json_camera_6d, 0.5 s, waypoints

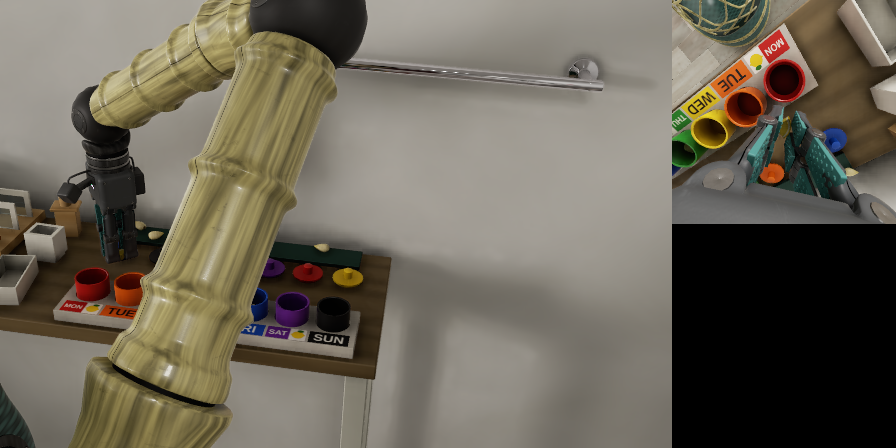R -356 37 1189, -5 86 50, -52 -45 73, 14. Camera 714, 5 -87 -49
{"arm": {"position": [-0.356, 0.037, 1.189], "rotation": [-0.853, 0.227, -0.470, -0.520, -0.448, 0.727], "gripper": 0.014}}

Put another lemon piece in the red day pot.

{"arm": {"position": [-0.396, 0.068, 1.154], "rotation": [-0.853, 0.222, -0.473, -0.520, -0.446, 0.729], "gripper": 0.013}}
